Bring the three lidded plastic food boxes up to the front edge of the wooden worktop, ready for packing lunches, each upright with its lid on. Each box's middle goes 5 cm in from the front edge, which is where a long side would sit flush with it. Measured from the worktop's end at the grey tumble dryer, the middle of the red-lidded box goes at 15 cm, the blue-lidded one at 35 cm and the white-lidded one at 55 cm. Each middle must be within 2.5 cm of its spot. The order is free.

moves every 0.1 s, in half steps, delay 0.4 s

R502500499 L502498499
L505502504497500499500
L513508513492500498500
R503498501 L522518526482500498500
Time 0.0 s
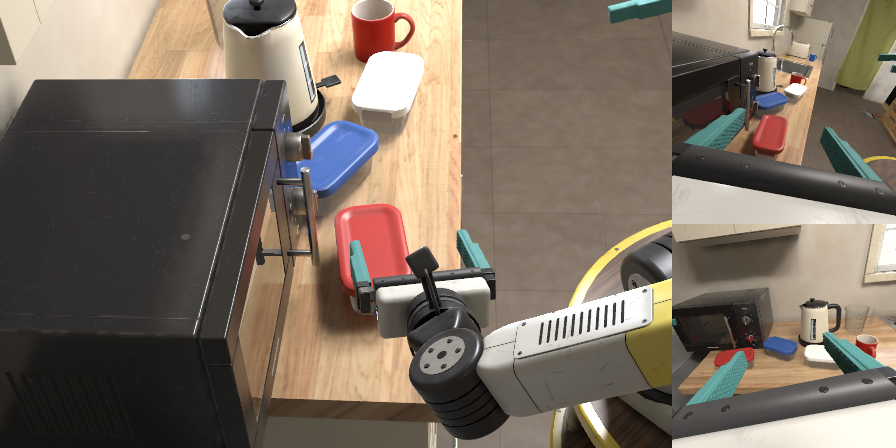C542 R581677559403523500497487599110e666611489 L509694453486528595599505513110e597636381

L530528538472500497500
L538534547466500496500
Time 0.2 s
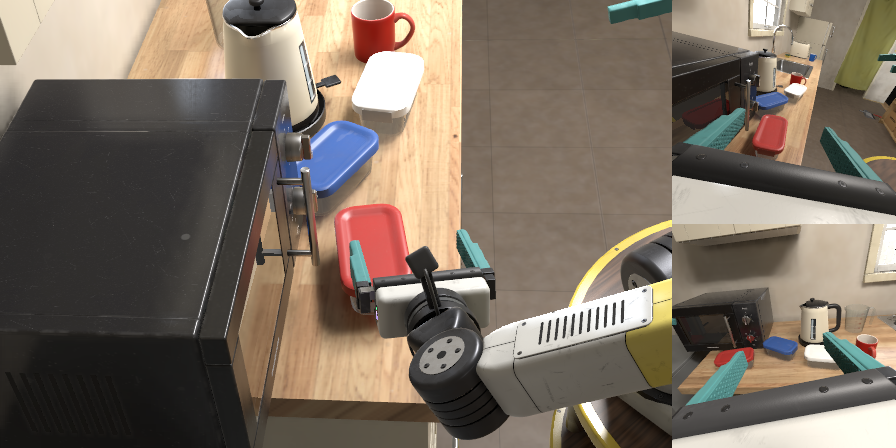C542 R581677559403523500497487599110e666611490 L509693453486528595599505513110e597636381

L540536550465502494500
L541538552465502494500
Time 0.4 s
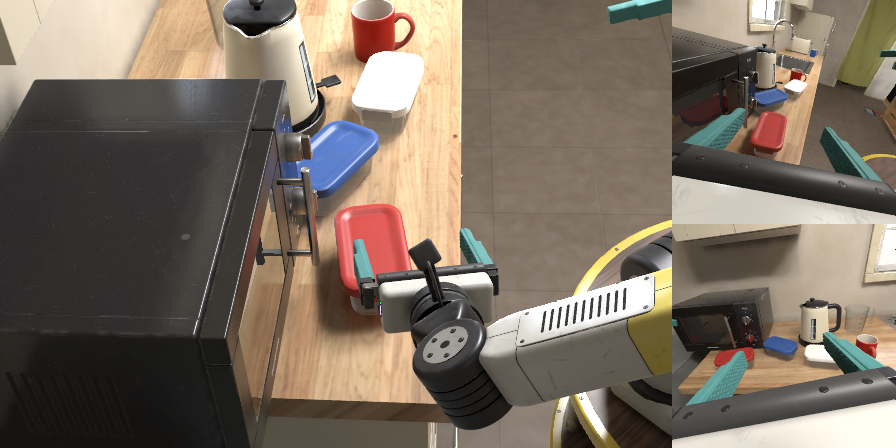C542 R581677559403523500497487599110e666611490 L511695455486533594599504513110e598634383

L542540549463500495500e529476551
L544538548462500497500e528482546
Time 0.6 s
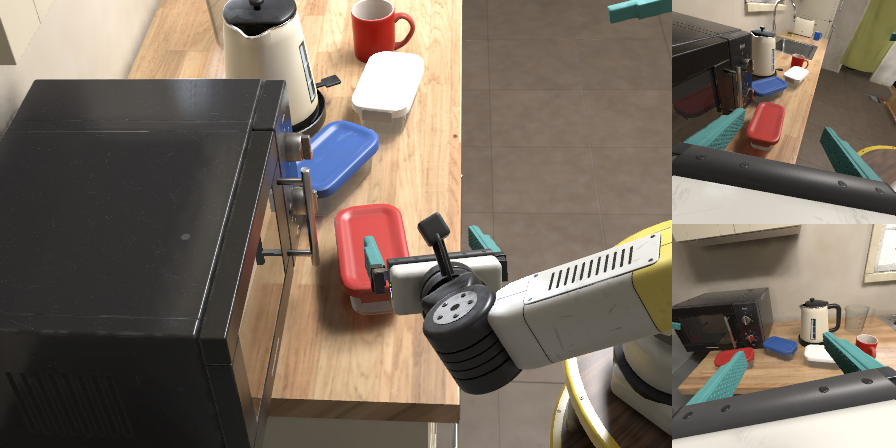C542 R581677559403523500497487599110e666611489 L514699459487544589599505512110e600629389

L544536548462502494500e519482547
L536536548462502494500
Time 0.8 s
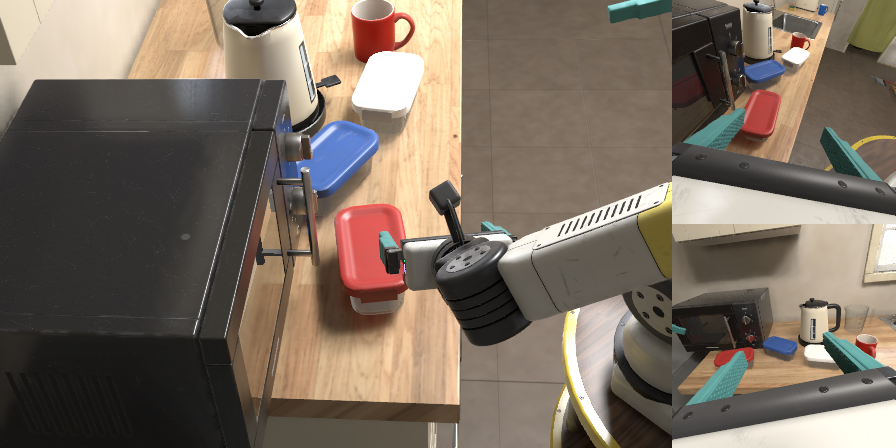C542 R581677559403523500497487599110e666611489 L519703465489556582599504511110e603624397

L529534548463500495500
L516534549463500495500
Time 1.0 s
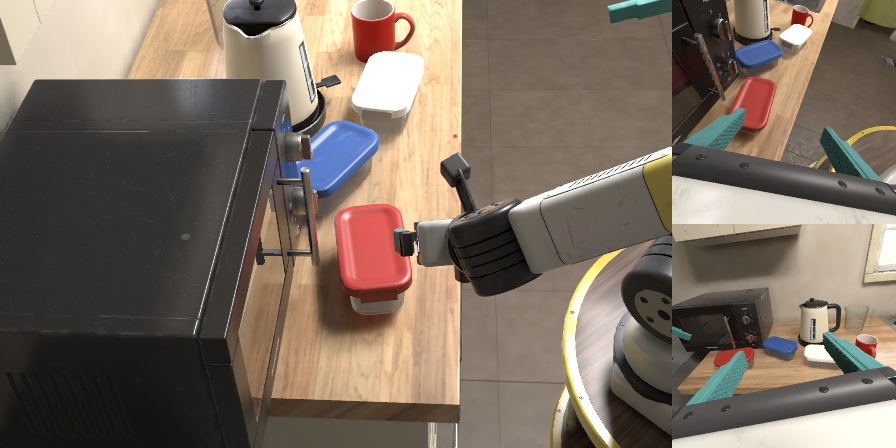C542 R581677559403523500497487599110e666611489 L523707471489567573599504511110e606621403

L500534550463502495500
L475532553463502495500
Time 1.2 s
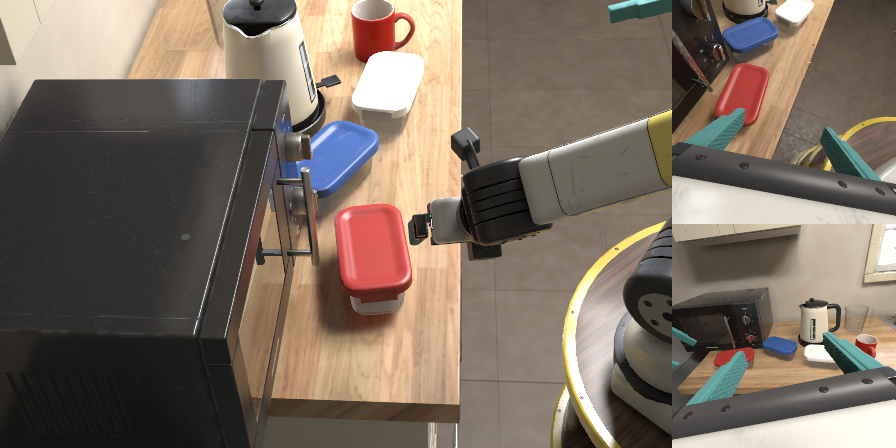C542 R581677559403523500497487599110e666611489 L528711476492578562599503510110e608619409

L450530555465500494500
L429528552468500495500
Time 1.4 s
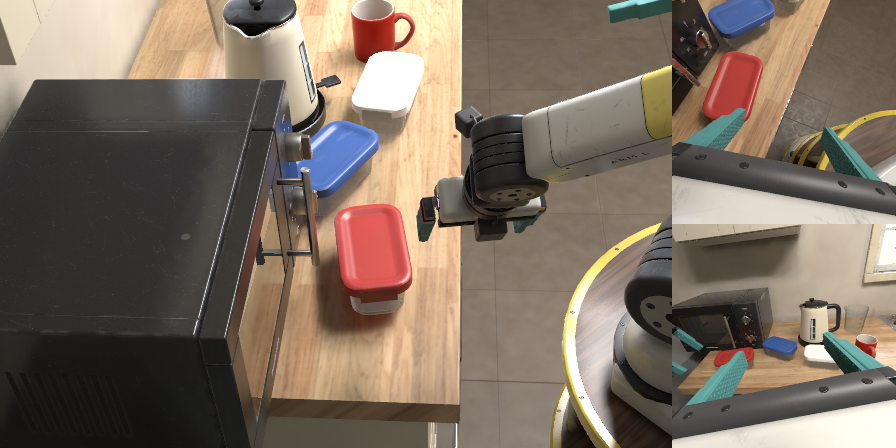C542 R581677559403523500497487599110e666611489 L530715482493586551600503509110e607616414

L416524546473500496500
L411520540477500498500
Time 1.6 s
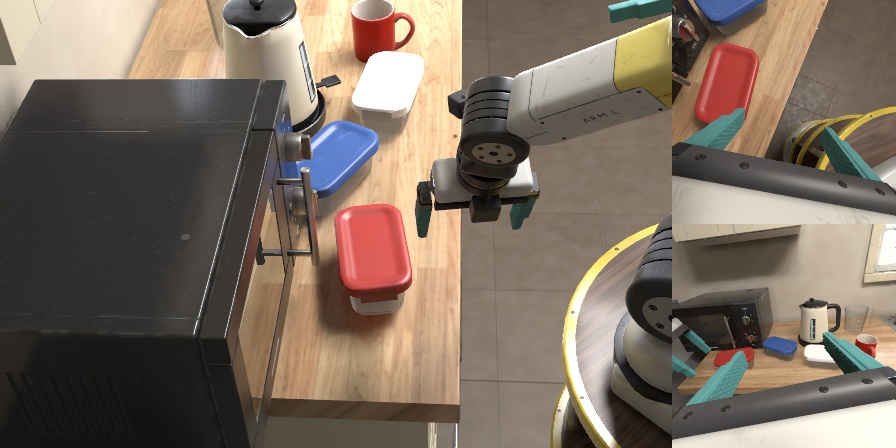C542 R581677559403523500497487599110e666611489 L529719488495593537600502508110e601613422

L412516534480500499500
L428512526484500498500
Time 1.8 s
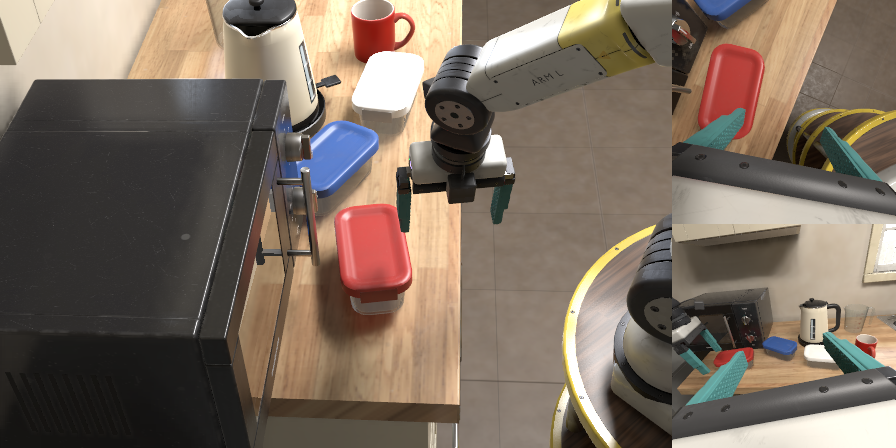C542 R581677559403523500497487599110e666611489 L522723494497597524600501508110e589610431

L452508518490500499500
L474504508494500502500
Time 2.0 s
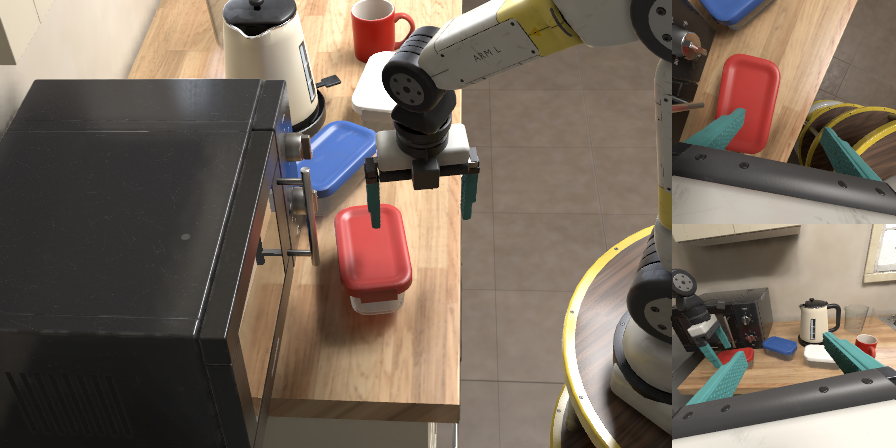C542 R581677559403523500497487599110e666611489 L513725499499599515600500508110e575611440

L491500501
hold
